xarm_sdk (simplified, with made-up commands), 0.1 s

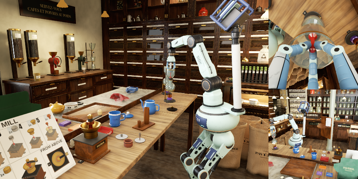R 84 -495 318, 1 0 -100, -48 -88 -1, 8, tips 0 -13 146, 9 5 146, -10 5 146. Base. Camera 991 1306 536, -27 -94 -20, -96 28 0
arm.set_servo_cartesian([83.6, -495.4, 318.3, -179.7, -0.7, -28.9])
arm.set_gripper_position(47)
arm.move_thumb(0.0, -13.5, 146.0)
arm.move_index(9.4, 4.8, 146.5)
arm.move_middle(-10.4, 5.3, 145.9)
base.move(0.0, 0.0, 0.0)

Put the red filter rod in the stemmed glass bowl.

arm.set_servo_cartesian([83.6, -495.3, 317.3, -179.5, -0.7, -29.0])
arm.set_gripper_position(39)
arm.move_thumb(0.0, -14.5, 146.0)
arm.move_index(10.4, 5.8, 146.5)
arm.move_middle(-11.4, 6.2, 145.9)
base.move(0.1, 0.1, 0.0)
